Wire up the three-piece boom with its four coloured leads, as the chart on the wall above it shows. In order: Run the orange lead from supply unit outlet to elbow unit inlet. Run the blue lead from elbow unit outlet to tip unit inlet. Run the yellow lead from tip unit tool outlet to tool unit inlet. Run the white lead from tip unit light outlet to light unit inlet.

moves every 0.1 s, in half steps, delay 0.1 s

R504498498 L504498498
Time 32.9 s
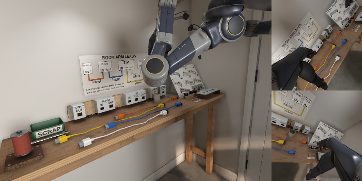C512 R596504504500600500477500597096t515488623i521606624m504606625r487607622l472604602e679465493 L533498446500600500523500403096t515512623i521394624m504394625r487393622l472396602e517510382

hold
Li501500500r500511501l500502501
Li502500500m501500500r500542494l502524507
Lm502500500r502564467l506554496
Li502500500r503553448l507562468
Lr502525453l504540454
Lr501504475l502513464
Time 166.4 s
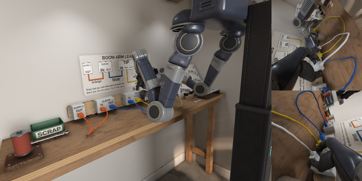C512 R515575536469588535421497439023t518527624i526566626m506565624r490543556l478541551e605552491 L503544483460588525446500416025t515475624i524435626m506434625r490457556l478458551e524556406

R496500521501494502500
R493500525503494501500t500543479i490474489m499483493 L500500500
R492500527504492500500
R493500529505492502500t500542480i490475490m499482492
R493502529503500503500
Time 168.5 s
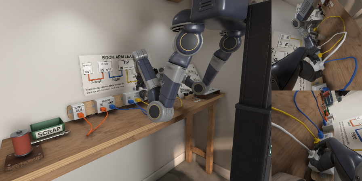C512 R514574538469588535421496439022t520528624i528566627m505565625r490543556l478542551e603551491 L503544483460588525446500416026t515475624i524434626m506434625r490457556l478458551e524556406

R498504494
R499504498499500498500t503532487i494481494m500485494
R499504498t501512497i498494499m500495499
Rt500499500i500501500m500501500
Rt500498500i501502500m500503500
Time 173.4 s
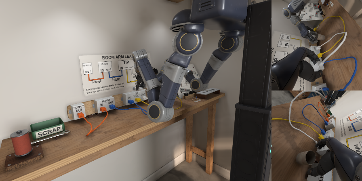C512 R539565546486597519420500440078t515500624i524593625m507593625r490540566l479539560e605548500 L503544483460588525446500416025t515475624i523434626m506434625r490457556l478458551e524556406

R501544497
R501534497
R504524498
R504512498
hold
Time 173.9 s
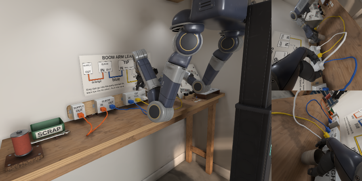C512 R539575545486597519420500440078t515500624i524593625m507593625r490540566l479539560e607551498 L503544483460588525446500416025t515475624i523434626m506434625r490457556l478458551e524556406

hold
Rt500504500i500496500m500496500
Rt500512500i500488500m500488500
Ri500488500
Rt500511500i500488500m500488500
Rt500503500i500495500m500495500
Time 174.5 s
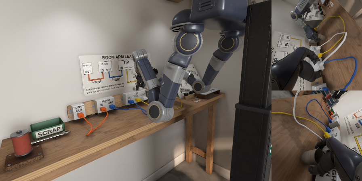C512 R539575545486597519420500440060t515509625i524584625m507584625r490540566l479539560e608551497 L503544483460588525446500416025t515475624i523434626m506434625r490457556l478458551e524556406

Rt500503500i500495500m500495500
Rt500499500i500499500m500499500
Rt500504500i499498500m500497500l500500499
Rt500508499i499496499m500496499r500500497l500500497
Rt500511499i499495500m500495499
Rr500500497
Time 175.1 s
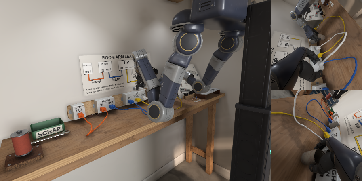C512 R539575545486597519420500440049t515513625i523577625m506578626r490540565l479539559e608551497 L503544483460588525446500416025t515475624i523434626m506434625r490457556l478458551e524556406

Rt501512498i500493499m500493498r500500497l501501498
Rt501512499i500492499r500500497l501501498
Rm500492499l501501498 Li500507499m500506498
Rr500500497l500500498
R502498499
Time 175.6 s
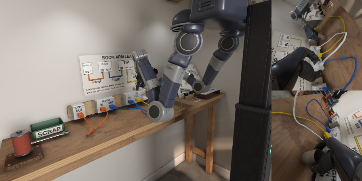C512 R539575545486597519420500440047t515514624i524576625m507577625r490540561l479540555e608551497 L503544483460588525446500416026t515475624i523434626m506434625r490457556l478458551e524556406

R504490498t501513498i499495499m499494498r500501497l500500498e493498499
R506480498e491498499
R511466495
R516452496i499494499r500501499l500501498
R519440494 L504498500
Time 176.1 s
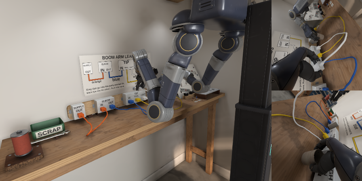C512 R541569545486597519420500440047t515514624i524576625m506577625r490541557l479540552e606550498 L503544483460588525446500416025t515475624i524435626m507434625r490457556l478458551e524557406

R524434494 L506498504
R532438498t500512499r499501499 L514498513500502500500
R539444501 L524496525500506500500
R552452504 L536494544500508500500
R560458509e516494522 L548494558500508500500
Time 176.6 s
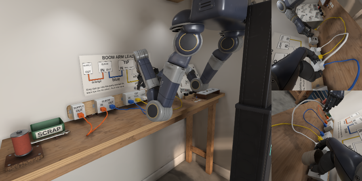C512 R548554544485597519420500440047t515514624i523576625m506576625r490542556l478541551e605548501 L506544486461588526444500417025t515475624i524435626m507434625r490457556l478458551e522556407

R566462513e553496543 L557492567502510499500
R571466514e587496557 L560492570502512499500t501486497i499507497
R575472512e593494552 L562496574500512500500t501487497
R572476511e587490541 L560500575501512502500t501485496i499508497m499507497
R571482509e582490530 L558506571502512499500t502483496
